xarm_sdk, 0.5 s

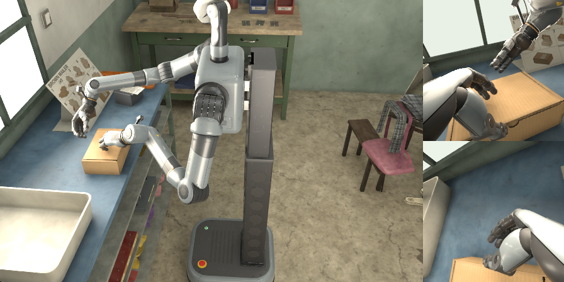R 680 -47 954, -35 84 -41, 80 4 -60, 23, tips 17 27 124, 25 66 125, 6 66 124, -14 67 121. L 512 8 939, 18 -47 -86, -98 -2 -19, 58, tips 16 -11 123, 27 -85 125, 6 -85 125, -16 -80 120. Base. Camera -42 1313 1981, 8 -79 -61, -100 -8 -2
right.set_servo_cartesian([679.8, -46.9, 954.4, -124.6, -43.3, 48.1])
right.set_gripper_position(202)
right.move_thumb(16.9, 27.0, 123.5)
right.move_index(25.3, 66.3, 124.8)
right.move_middle(5.6, 66.5, 124.0)
right.move_ring(-14.4, 66.8, 120.8)
left.set_servo_cartesian([512.3, 7.5, 938.8, -167.4, -28.0, -94.9])
left.set_gripper_position(510)
left.move_thumb(16.3, -11.1, 123.4)
left.move_index(27.0, -85.0, 124.7)
left.move_middle(5.6, -85.4, 124.8)
left.move_ring(-15.6, -80.3, 120.3)
base.move(0.0, 0.0, 0.0)

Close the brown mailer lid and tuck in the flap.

right.set_servo_cartesian([665.2, -103.9, 981.9, -145.0, -53.3, 63.8])
right.set_gripper_position(207)
right.move_thumb(17.0, 27.0, 123.5)
right.move_index(25.4, 66.7, 124.7)
right.move_ring(-14.1, 66.8, 120.8)
left.set_servo_cartesian([499.0, 8.4, 947.7, -168.0, -28.1, -94.4])
left.set_gripper_position(538)
left.move_thumb(16.5, -8.6, 123.4)
left.move_index(27.0, -86.0, 124.7)
left.move_middle(5.6, -85.3, 124.7)
left.move_ring(-15.6, -79.8, 121.2)
